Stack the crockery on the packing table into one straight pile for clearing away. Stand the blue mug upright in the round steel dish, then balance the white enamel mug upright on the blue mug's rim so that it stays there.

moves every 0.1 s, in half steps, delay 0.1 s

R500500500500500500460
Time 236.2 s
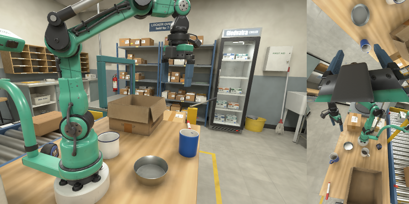C514 R515512351501600506437496578076

R502508508500498500500
R508518521502494499500
R515530535505478496500
R521540548508458493500
R521542550511444488500
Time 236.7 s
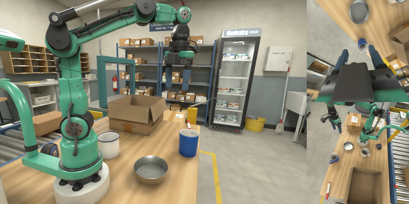C514 R518518358502600509426495567036

R519536544512438484500
R517532537509438483500
R517530535508438479500
R517530535505438475500
R517532535502438472500
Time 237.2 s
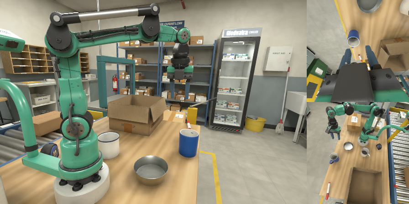C514 R523526368511597520402508518036

R517532535500440471500
R517530535497442470500
R519530534493440469500
R518532532488440466500
R517532530485442465500
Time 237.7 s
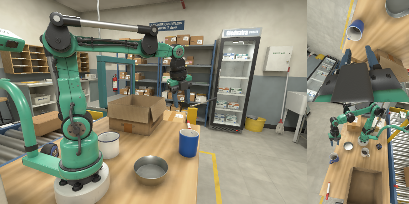C514 R527535377526594524412533465036

R517532530481444464500
R517532530477446465500
R517532530473446466500
R517532528469448465500
R517532528464448465500
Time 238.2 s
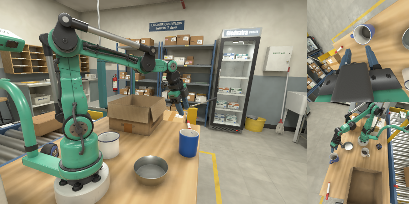C514 R532543384543588521453541422036

R516534526461450468500
R516534525458452471500
R516540526454454472500
R517550530453456474500
R514552527461466482500
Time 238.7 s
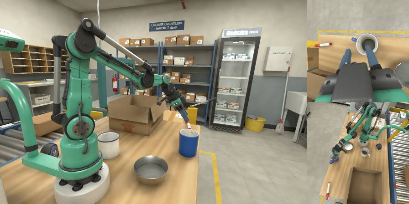C514 R537554391558581509500511401036

R510548520476480490500
R505534511490492495500
hold
hold
hold
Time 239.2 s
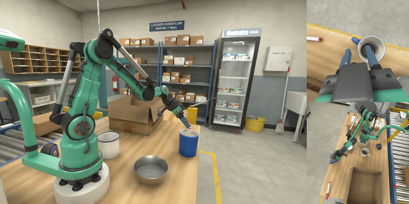C514 R538561394562578506510499401036

R506524498499502502500
R510548499
R513556500
R511550501
R506530500
hold
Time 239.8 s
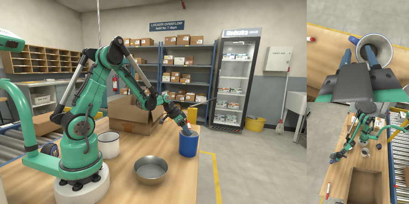C514 R541572394561579505509499400036

hold
R500500500501500502464
hold
hold
hold
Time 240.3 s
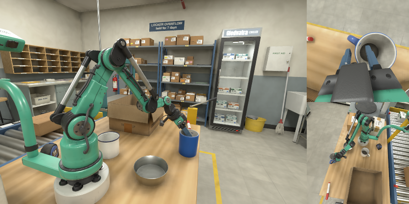C514 R541572394560580505509499400033

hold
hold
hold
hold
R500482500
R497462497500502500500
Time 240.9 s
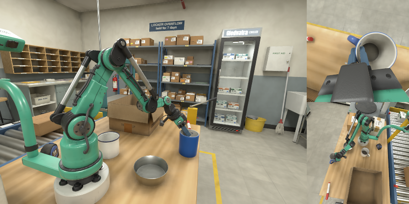C514 R541571394560580505509499400009

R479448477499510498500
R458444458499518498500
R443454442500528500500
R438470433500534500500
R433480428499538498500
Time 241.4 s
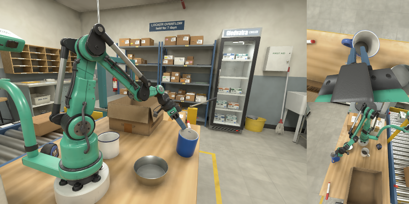C514 R530560383561579494491499400006

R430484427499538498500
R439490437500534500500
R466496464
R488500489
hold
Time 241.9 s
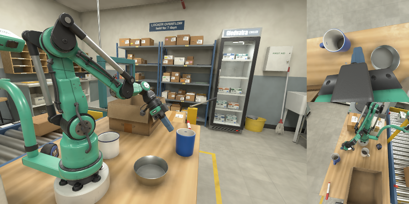C514 R518557371558579481470499405000

hold
R511496516500492500536
R520492532500482500500
R528492546500462500500
R531494554500446500500
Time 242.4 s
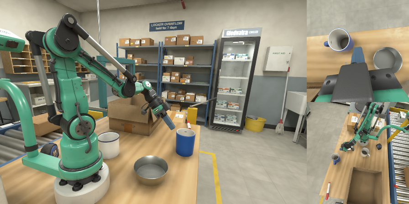C514 R521556377560579489483499401008

R534496557500436500500
R532498559500432500500
R532504557500434500500
R528512552499438498500
R520524538499452498500
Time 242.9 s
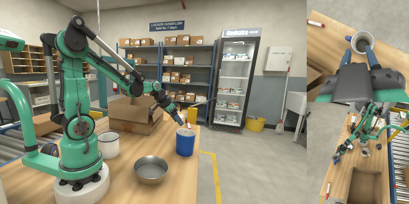C514 R530557391557579523538499408036

R511530524500470500500
R505520511500486500500
R501508504
hold
hold
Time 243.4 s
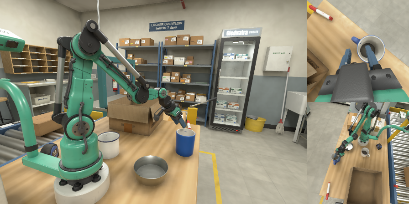C514 R531561394553579531551499414036

R505524503
R510548505
R512556507
R510550505
R506532505
hold
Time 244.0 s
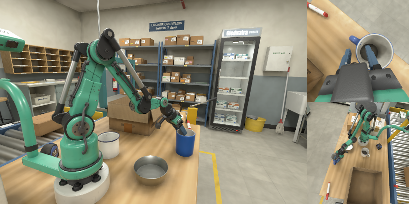C514 R534572395554579530551499414036

hold
R500498500501500502464
hold
hold
hold
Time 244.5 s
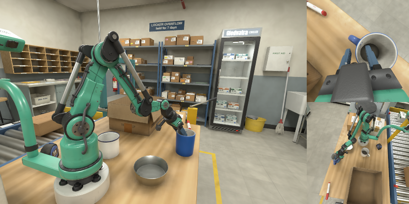C514 R534572396553579531551500414036

hold
hold
hold
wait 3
R499482498
R496464495500504500500
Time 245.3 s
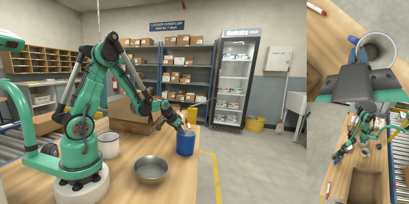C514 R534572396553579531551499414009

R482450476499518498500
R467444458499532498500
R455452440499544498500
R448464432500554500500
R447476426502558499500
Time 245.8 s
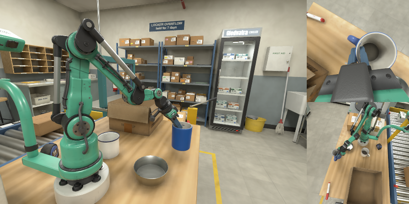C514 R526560386559579516528499404009

R445484427500558500500
R442490423500558500500
R440494424499558498500
R440500424499556498500
R443508429498548501500
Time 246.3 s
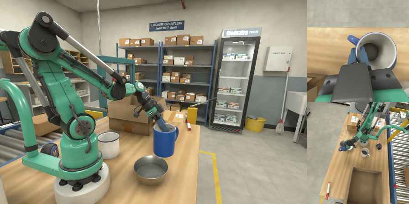C514 R511557367560579486477500403009

R454516445498532501500
R471522465500516500500
R487516483500506500500
hold
hold
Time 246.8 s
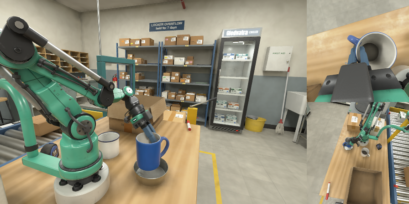C514 R502561357556579474458500409009

hold
R500514500497500503500
R500530500
R498536501497500503500
R498534501
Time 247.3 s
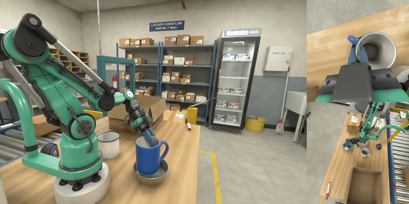C514 R502566357555579473458498409009

R501528502
R501520502
R500514500
R500510500500500500527
hold
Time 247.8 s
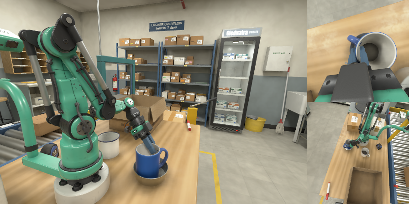C514 R502571357555579473458497409009

hold
hold
hold
hold
hold
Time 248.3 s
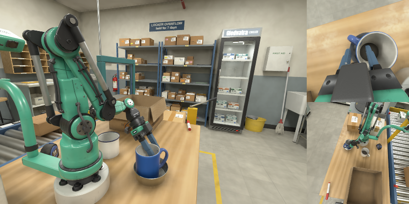C514 R502572357554579473458497409036

hold
R496480501
R491460505
R480448510500498500500
R470450517500496500500
R446466535499490502500
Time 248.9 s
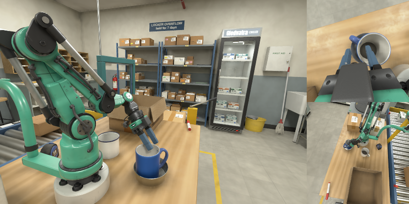C514 R500564359554580473459497409036

R424480554497482505500
R409492565495478506500
R405500566495476506500
R403506566495476506500
R405508566495476506500
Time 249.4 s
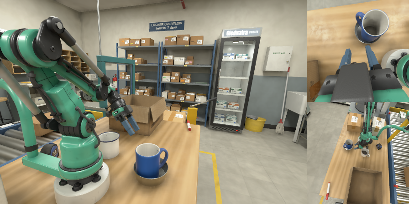C514 R479560374555581480475493403036

R407514565498478507500
R410518562498480507500
R429522550497486505500
R452524535
R476518518
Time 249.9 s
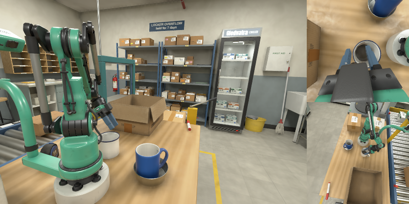C514 R458563389555582487492490401036

hold
R498502501
hold
R500504500
R506524500502498499500
R513544500
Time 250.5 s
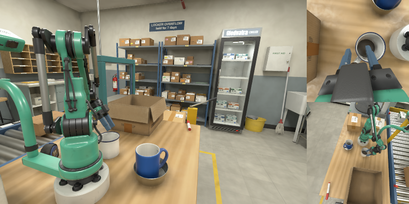C514 R456566390555583487492490401036

R515554500
R512550498
R508530498
R502512499
hold
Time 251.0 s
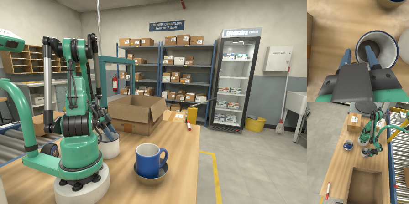C514 R459576390555583488493491401036

R500500500500500500464
hold
hold
hold
hold
hold
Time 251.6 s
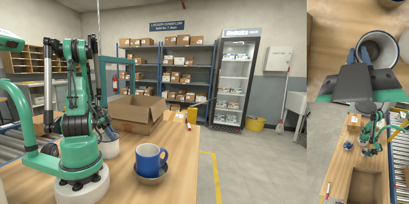C514 R459577390555583488493491401008

hold
hold
R500480500
R504456499
R516430489500504500500
R531412478500506500500
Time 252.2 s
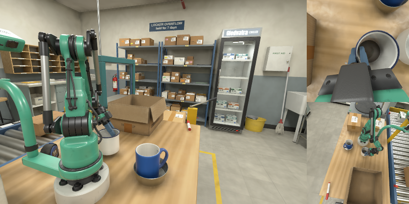C514 R460568389555583488492491401008

R552414464499508498500
R567424451501510498500
R579438443501512498500
R584448439500512500500
R589458436500512500500
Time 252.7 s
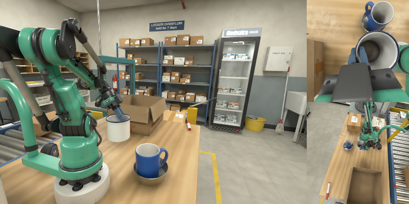C514 R477550377553583484483491402008

R591468433499510498500
R593478435499510498500
R588490438499508498500
R567504453500506500500
R543514470
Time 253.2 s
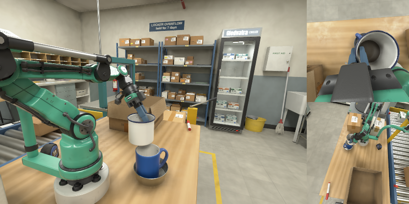C514 R498546360552583480475492403008

R521512485
R507506496
hold
hold
R502510499498500501500
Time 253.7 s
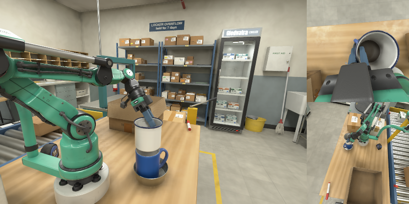C514 R501548359552583479475492404008

R502520499
R502522499
R500516500
hold
hold
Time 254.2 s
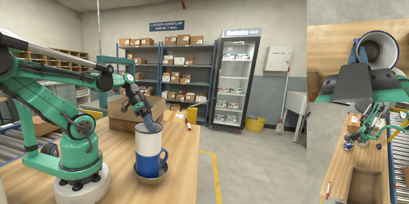C514 R501552358552583479475491404008

hold
R500502500500500500528
hold
hold
hold
R501496502
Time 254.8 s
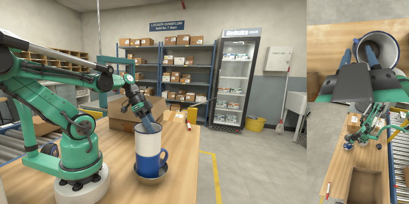C514 R501552358552583479475491404036

R497476503
R489452505
R476426509
R464412513500500500540
R460422514
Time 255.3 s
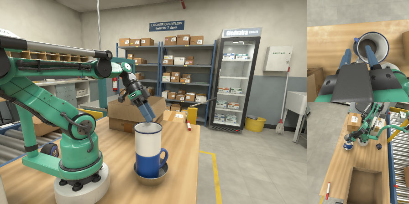C514 R497538361552583479475491404036

R466446512
R479472506
hold
hold
hold
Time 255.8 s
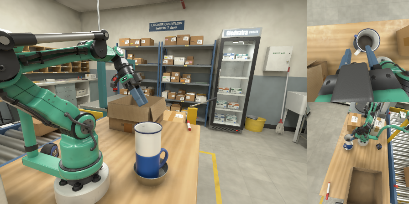C514 R492531362552583479475491404053

hold
hold
hold
hold
hold
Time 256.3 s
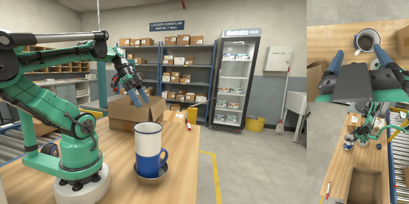C514 R492531362552583479475491404076

hold
hold
hold
hold
hold
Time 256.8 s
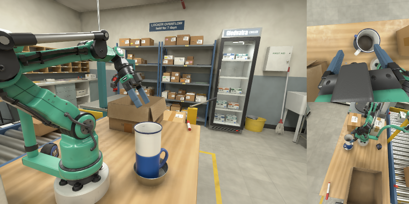C514 R492531362552583479475491404076

done
